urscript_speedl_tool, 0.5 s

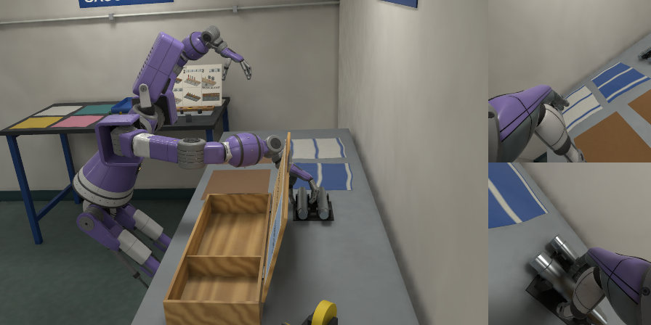R 162 729 1447, -3 96 -29, 99 0 -11, 48, tips 15 15 124, 21 78 126, 4 79 125, -12 79 122. L -62 393 2071, 0 100 0, -99 0 10, 96, tips 15 12 123, 21 -106 124, 4 -106 125, -13 -107 122. Base. Camera 1628, -2 37 93, 100 6 0

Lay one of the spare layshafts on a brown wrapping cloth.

speedl(in_tool([0.002, -0.001, 0.003, 0.00, 0.00, 0.00]), a=5) # right
rq_move(153) # right
set_thumb([0.000, 0.010, 0.000]) # right
set_index([0.000, -0.009, 0.001]) # right
set_middle([0.000, -0.009, 0.000]) # right
set_ring([0.000, -0.010, 0.000]) # right
speedl(in_tool([0.000, 0.000, 0.000, 0.00, 0.00, 0.00]), a=5) # left
rq_move(0) # left
set_thumb([0.000, 0.000, 0.000]) # left
set_index([0.000, 0.000, 0.000]) # left
set_middle([0.000, 0.000, 0.000]) # left
set_ring([0.000, 0.000, 0.000]) # left
set_base([0.000, 0.000, 0.000])
